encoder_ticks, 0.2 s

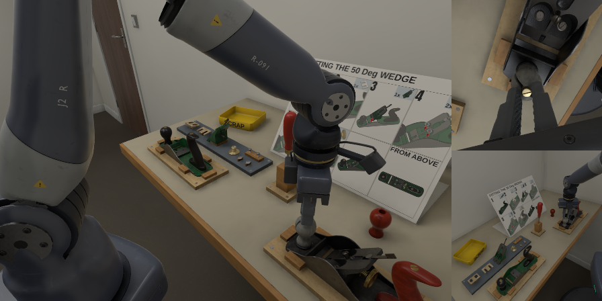R joints 53 31 97 1 53 -155, 305 -325 95, 0 1 -100, -98 -19 -1, 15. Torso joints 524. Base. Camera -90 -360 464, 77 37 -51, 40 -92 -7
2654,2397,3152,2055,2646,289,15,524,0,0,2048

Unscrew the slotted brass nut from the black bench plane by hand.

2654,2396,3153,2056,2643,595,15,524,0,0,2048
